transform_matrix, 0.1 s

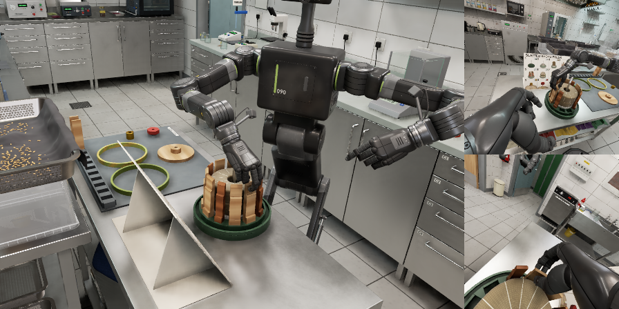R 532 49 166, -11 11 -99, 48 88 4, 8, tips 14 36 125, 23 59 125, 5 58 126, -10 43 56, -22 42 50. L 432 317 292, -35 -62 -70, -87 49 0, 43, tips 15 -7 124, 15 -86 125, 6 -44 74, -10 -40 66, -22 -39 59. Base. Camera 1427 405 741, -81 -38 -45, -45 89 5
right matrix: -0.872 0.477 -0.111 0.532 0.466 0.878 0.109 0.049 0.150 0.044 -0.988 0.166; gripper: 0.008; thumb: 0.014 0.036 0.125; index: 0.023 0.059 0.125; middle: 0.005 0.058 0.126; ring: -0.010 0.043 0.056; little: -0.022 0.042 0.050
left matrix: -0.347 -0.870 -0.350 0.432 -0.613 0.493 -0.618 0.317 0.710 0.000 -0.704 0.292; gripper: 0.043; thumb: 0.015 -0.007 0.124; index: 0.015 -0.086 0.125; middle: 0.006 -0.044 0.074; ring: -0.010 -0.040 0.066; little: -0.022 -0.039 0.059
base: 0.000 0.000 0.000

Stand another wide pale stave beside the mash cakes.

right matrix: -0.872 0.476 -0.109 0.532 0.466 0.878 0.111 0.049 0.149 0.046 -0.988 0.201; gripper: 0.018; thumb: 0.014 0.029 0.125; index: 0.023 0.065 0.125; middle: 0.005 0.063 0.126; ring: -0.010 0.042 0.057; little: -0.022 0.041 0.051
left matrix: -0.347 -0.870 -0.350 0.431 -0.614 0.492 -0.617 0.317 0.709 0.001 -0.705 0.292; little: -0.021 -0.039 0.059
